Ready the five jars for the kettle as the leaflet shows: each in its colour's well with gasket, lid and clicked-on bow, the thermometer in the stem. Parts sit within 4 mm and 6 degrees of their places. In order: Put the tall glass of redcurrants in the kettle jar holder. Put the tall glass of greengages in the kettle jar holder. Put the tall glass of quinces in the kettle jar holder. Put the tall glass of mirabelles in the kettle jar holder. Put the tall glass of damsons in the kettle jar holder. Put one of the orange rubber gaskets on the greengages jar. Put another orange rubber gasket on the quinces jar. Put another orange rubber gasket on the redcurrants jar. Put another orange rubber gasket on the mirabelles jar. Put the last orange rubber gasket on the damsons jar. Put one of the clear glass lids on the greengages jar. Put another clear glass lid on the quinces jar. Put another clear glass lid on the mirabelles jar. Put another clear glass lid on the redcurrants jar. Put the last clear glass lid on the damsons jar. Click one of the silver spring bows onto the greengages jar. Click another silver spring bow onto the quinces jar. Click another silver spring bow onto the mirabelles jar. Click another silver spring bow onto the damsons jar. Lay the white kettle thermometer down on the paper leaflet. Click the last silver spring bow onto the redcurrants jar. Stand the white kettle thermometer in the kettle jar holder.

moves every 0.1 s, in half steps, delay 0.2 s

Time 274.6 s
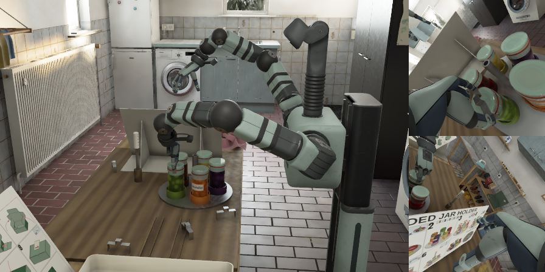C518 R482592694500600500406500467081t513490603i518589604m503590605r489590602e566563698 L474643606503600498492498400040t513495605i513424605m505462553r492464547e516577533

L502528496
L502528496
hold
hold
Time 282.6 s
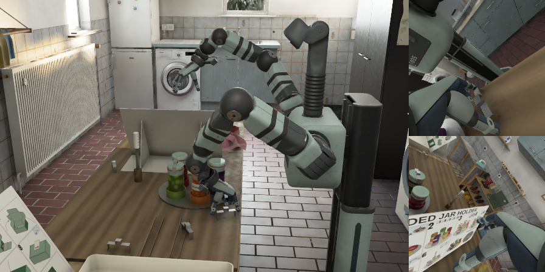C518 R482592694500600500406500467081t513490603i518589604m503590605r489590602e566563698 L518669568500600500403500476054t513506604i513415605m505464562r492466555e523567529

L501500498t500494500i500504500
Lt500494500i500504500
Lt500494500i500504500
Lt500494500i500505500
Lt500494500
Lt500498500i500501500
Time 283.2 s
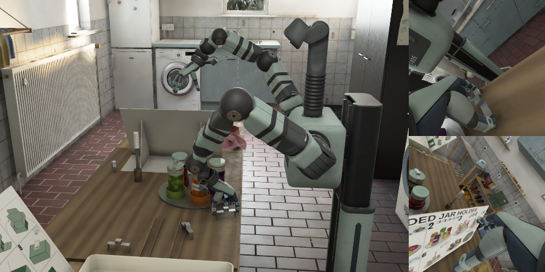C518 R482592694500600500406500467081t513490603i518589604m503590605r489590602e566563698 L518669568500600500403500476043t513498604i513422605m505464562r492466555e523568529

Lt500493501i500506501m500500499
Lt500488500i500512501m500500497r500500498
Lt501484500i501516501
Lm500500497r500500497
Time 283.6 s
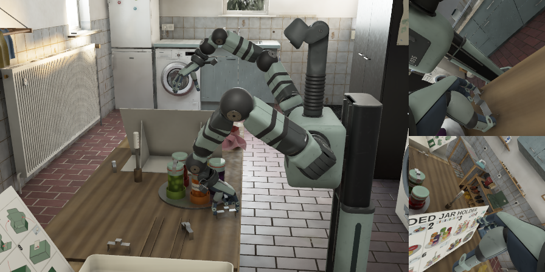C518 R482592694500600500406500467081t513490603i518589604m503590605r489590602e566563698 L518669568500600500403500476041t513496605i512423606m505463561r492466555e523568529

Li501515500m500500497
Lr500500498
Lm500500497r500500498
hold
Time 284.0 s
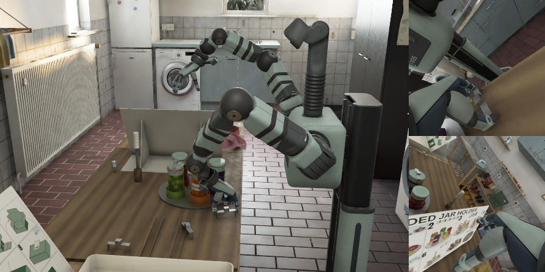C518 R482592694500600500406500467081t513490603i518589604m503590605r489590602e566563698 L518669568500600500403500476040t513496605i513423606m505463558r492466552e523568529

L503492497t501476498i502523499m500500497r500500498
L503482497t501468495i502531496r500500498
L503464499500498500500t501467495i502532496
L501444503500496500500t502467494m500499499r500499498
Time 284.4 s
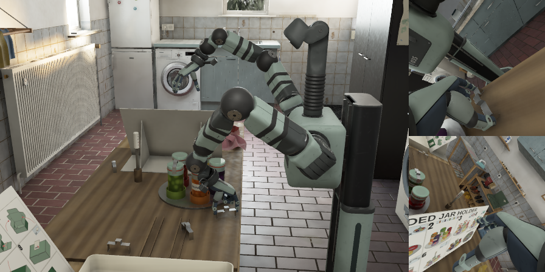C518 R482592694500600500406500467081t513490603i518589604m503590605r489590602e566563698 L518667568500600500403500476040t513496605i513424606m505463554r492466549e524566529

L498424510500490500500m500499499
L494408519500482500500i503533495
L491404533500474500500
L489410547500470500500r499499499e514498471
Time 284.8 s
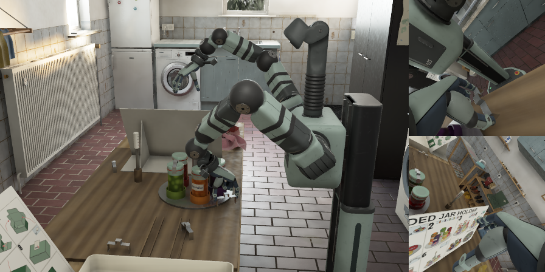C518 R482592694500600500406500467081t513490603i518589604m503590605r489590602e566563698 L517652571500600500405500468039t512495605i512423606m505462553r492465548e531560523

L485420561500466500500
L482432568500464500500
L481444570501462498500
L483452573501462498500
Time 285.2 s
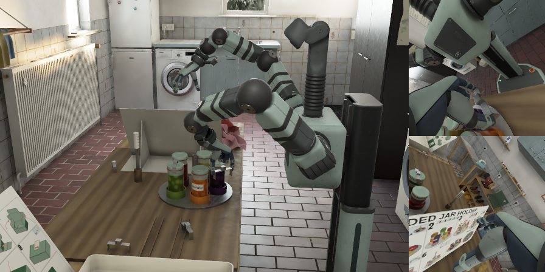C518 R482592694500600500406500467081t513490603i518589604m503590605r489590602e566563698 L514634584500600500416499445039t512495605i513424606m505462553r491464547e533560520

L482456575500462500500
L481462577502462501500
L481468577502464501500
L481472577502464501500
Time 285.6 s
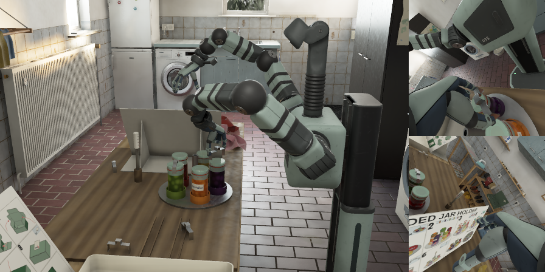C518 R482592694500600500406500467081t513490603i518589604m503590605r489590602e566563698 L509624601500600500436500423039t512495605i513424606m505462553r491464547e529561524

L481478577502462501500
L481484577502462501500
L482492575502462501500
L483502573500462500500e484512554
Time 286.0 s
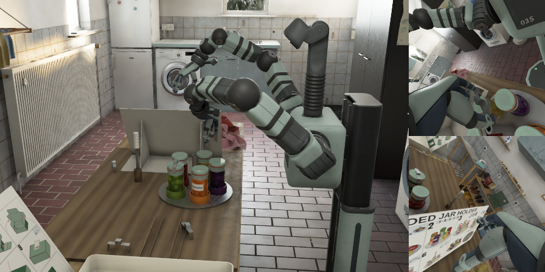C518 R482592694500600500406500467081t513490603i518589604m503590605r489590602e566563698 L504619618500600500460500408039t512495605i513424606m505462553r491464547e527561534

L484520565500466500500
L486540555502472501500
L489548537502480501500
L496544516502488501500
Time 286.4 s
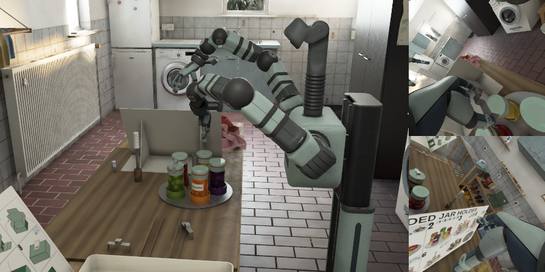C518 R482592694500600500406500467081t513490603i518589604m503590605r489590602e566563698 L500624633500600499485499401039t512495605i513424606m505462553r491464547e523565545

L501532503502494501500
L503520499
L501510498
L501504498499500502500
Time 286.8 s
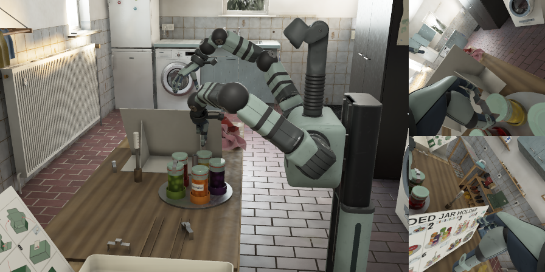C518 R482592694500600500406500467081t513490603i518589604m503590605r489590602e566563698 L499632636500600500491500400039t512495605i513424606m505462553r491464547e521568547

hold
L503498497
hold
hold
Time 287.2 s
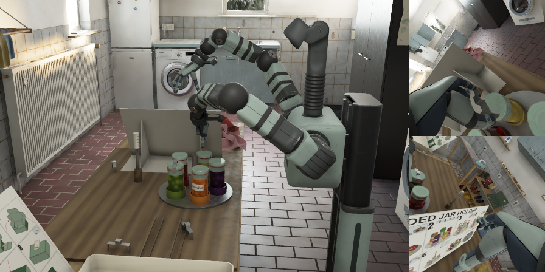C518 R482592694500600500406500467081t513490603i518589604m503590605r489590602e566563698 L499632636500600500491500400039t512495605i513424606m505462553r491464547e521568548

hold
Lt503468494
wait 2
L502504496499498502500
L500512496498496504500
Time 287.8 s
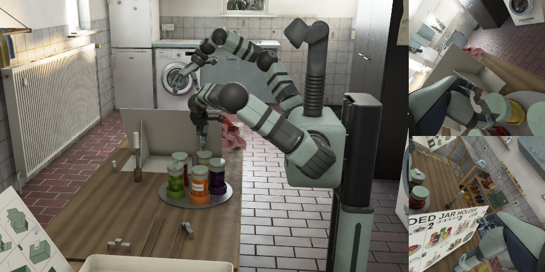C518 R482592694500600500406500467081t513490603i518589604m503590605r489590602e566563698 L499632636500600500491500400040t513495605i513424606m505462553r491464547e521568547

L499518497496496505500
L502522496496498505500
L502518496
L501512498
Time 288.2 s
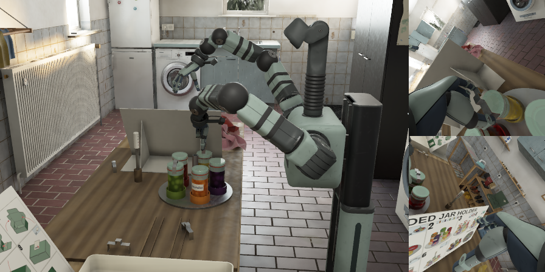C518 R482592694500600500406500467081t513490603i518589604m503590605r489590602e566563698 L499636635497600497493497400039t513495605i513424606m505462553r491464547e521568549

hold
L501500498500498500500
hold
L503498497
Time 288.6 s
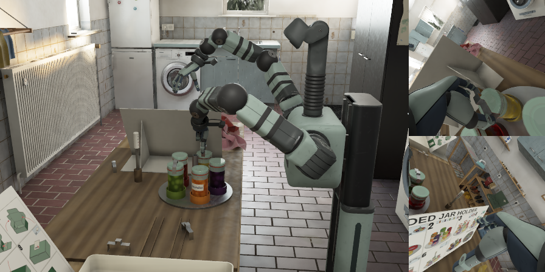C518 R482592694500600500406500467081t513490603i518589604m503590605r489590602e566563698 L498638635497600497494497400040t513495605i513424606m505462553r491464547e521568549

hold
hold
L503500497
L503504497
L503510497
